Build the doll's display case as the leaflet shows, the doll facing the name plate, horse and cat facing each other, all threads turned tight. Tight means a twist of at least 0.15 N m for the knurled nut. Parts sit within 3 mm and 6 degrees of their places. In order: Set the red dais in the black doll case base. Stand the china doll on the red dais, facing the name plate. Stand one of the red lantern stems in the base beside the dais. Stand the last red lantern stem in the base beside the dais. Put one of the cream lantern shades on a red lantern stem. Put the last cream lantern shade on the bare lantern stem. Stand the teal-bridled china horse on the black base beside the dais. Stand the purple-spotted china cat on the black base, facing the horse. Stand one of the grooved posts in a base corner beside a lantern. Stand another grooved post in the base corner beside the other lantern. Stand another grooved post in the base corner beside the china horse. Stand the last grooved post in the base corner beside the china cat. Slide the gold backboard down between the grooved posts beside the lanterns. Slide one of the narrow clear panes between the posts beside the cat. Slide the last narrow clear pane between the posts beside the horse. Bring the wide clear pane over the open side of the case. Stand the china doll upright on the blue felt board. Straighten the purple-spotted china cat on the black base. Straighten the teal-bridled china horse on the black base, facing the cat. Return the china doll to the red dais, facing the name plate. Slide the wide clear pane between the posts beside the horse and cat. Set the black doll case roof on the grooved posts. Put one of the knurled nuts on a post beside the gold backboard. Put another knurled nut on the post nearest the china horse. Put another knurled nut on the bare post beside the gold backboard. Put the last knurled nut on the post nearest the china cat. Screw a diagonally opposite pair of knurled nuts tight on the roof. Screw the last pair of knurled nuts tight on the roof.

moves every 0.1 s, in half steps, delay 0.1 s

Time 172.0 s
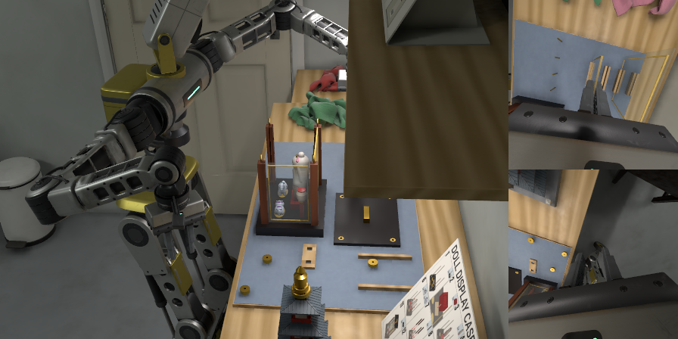C533 R447723521500600500410500456030e381694535 L562742714499597526599503490002e511677748

L472432485500466500500
L465444482500464500500
L461450481500464498500
L459456479500464498500
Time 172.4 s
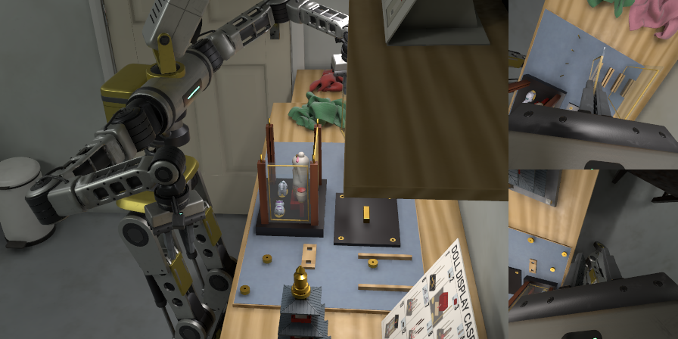C533 R447723521500600500410500456030e381694535 L555727710493597525599503516002e509671748

L457460477498464500500
L457460475498464500500e490480501
L454462474500464500500e488476502
L452462474500464498500
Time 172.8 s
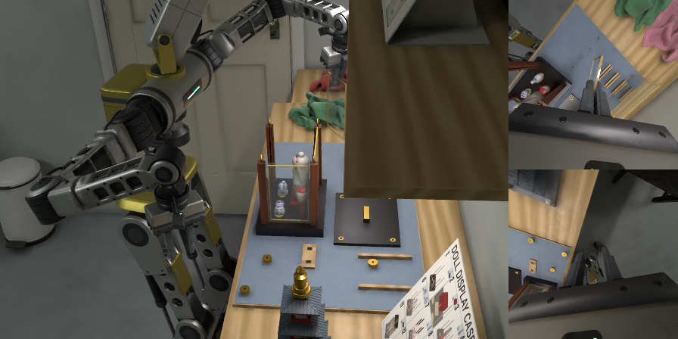C533 R447723522500600500410500456030e381694535 L546718705488597521590502543002e507667749

L454462474498464498500
L457462475498464498500
L457458475498464498500
L458454473498464498500
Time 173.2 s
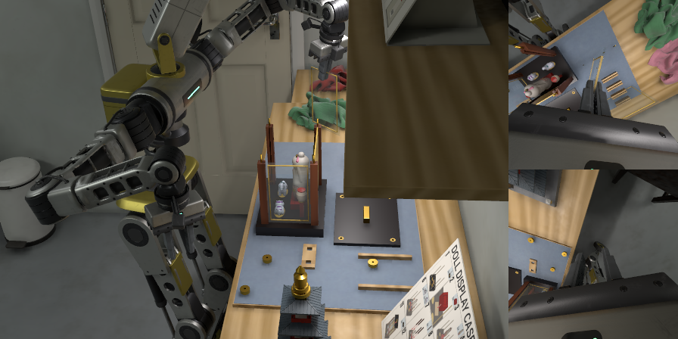C533 R447723521500600500410500456030e381694535 L536710700484597516575501566002e504663750

L458450471498464498500
L460446471500464498500
L462442471499464496500e485466492
L464438470498464496500e483462490
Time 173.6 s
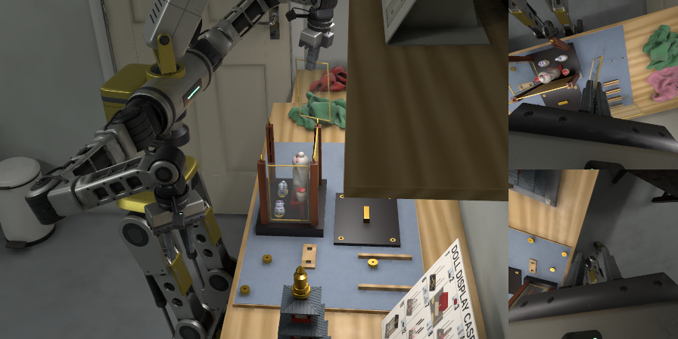C533 R447723521500600500410500456030e381694535 L525696693483598510552500586002e501657749

L463436466498464498500e484462484
L463438460500464500500
L464454454502468502500
L465474450503474506500
